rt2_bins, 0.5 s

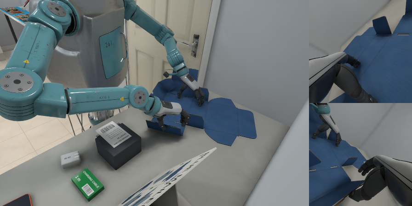R 471 -219 82, 15 20 -97, 85 47 23, 58, tips 14 10 124, 21 83 125, 4 83 125. L 499 66 15, 3 0 -100, -96 28 -3, 96, tips 15 13 121, 21 -106 124, 4 -106 125. Base. Camera 550 -751 555, -23 78 -58, 95 30 3

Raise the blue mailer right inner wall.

0 130 184 165 119 128 119 103 129 128 128 128 128 128 128 128 128 128 128 128 128 128 128 18 128 128 128 128 128 128 128 128 128 128 128 128
